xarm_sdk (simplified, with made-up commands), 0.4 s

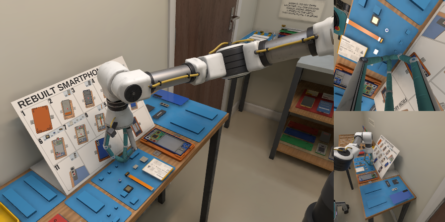R 595 64 22, 0 0 -100, 100 -6 0, 0, tips 0 -5 200, 6 3 200, -6 3 200. Base. Camera 149 524 612, 44 -72 -54, -85 -53 1
arm.set_servo_cartesian([595.4, 63.7, 21.7, 179.8, 0.1, 86.6])
arm.set_gripper_position(0)
arm.move_thumb(0.0, -4.9, 199.7)
arm.move_index(6.1, 3.0, 199.9)
arm.move_middle(-6.2, 3.0, 199.8)
base.move(0.0, 0.0, 0.0)

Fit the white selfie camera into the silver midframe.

arm.set_servo_cartesian([595.8, 54.4, 39.8, 179.4, -0.6, 86.6])
arm.move_thumb(0.0, -0.5, 198.3)
arm.move_index(-0.9, -0.7, 197.3)
arm.move_middle(-0.1, -0.7, 197.3)
base.move(0.0, -0.1, 0.0)
